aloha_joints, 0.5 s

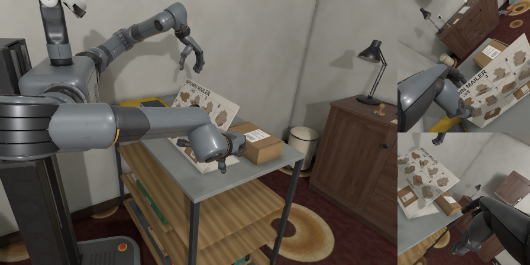R joints 34 111 -38 126 143 -17 -44, 533 -260 1016, 31 29 -90, 66 62 43, 53, tips 17 -1 124, 28 94 125, 6 44 75, -13 40 67. L joints 76 84 -41 124 91 -100 71, 501 220 1168, -21 -5 -98, -95 -22 21, 60, tips 17 -8 124, 27 -84 124, 6 -85 125, -16 -85 121. Torso joints 620. Base. Camera 262 -894 1447, 23 86 -46, 97 -23 5
[1.321, 1.460, -0.719, 2.166, 1.589, -1.749, 1.234, 0.62, 0.017, -0.008, 0.124, 0.027, -0.084, 0.124, 0.006, -0.085, 0.125, -0.016, -0.085, 0.121, 0.586, 1.932, -0.666, 2.196, 2.504, -0.301, -0.762, 0.56, 0.017, -0.001, 0.124, 0.028, 0.094, 0.125, 0.006, 0.044, 0.075, -0.013, 0.040, 0.067, 0.620, 0.000, 0.000, 0.000]

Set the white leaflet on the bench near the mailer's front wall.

[1.288, 1.592, -0.640, 2.223, 1.695, -1.736, 1.199, 0.63, 0.017, -0.008, 0.124, 0.027, -0.084, 0.124, 0.006, -0.085, 0.125, -0.016, -0.085, 0.121, 0.586, 1.935, -0.666, 2.199, 2.506, -0.299, -0.762, 0.56, 0.017, -0.001, 0.124, 0.028, 0.094, 0.125, 0.006, 0.044, 0.075, -0.013, 0.040, 0.067, 0.620, 0.000, 0.000, 0.000]
